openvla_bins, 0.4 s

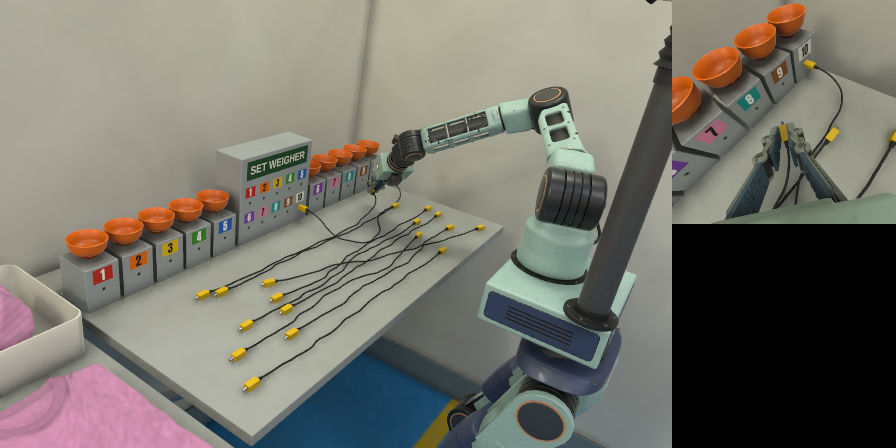R 117 -114 1737, -30 33 89, 94 -4 33, 13. Camera 1518, 11 -90 -42

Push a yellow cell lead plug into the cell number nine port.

142 120 154 132 78 104 0
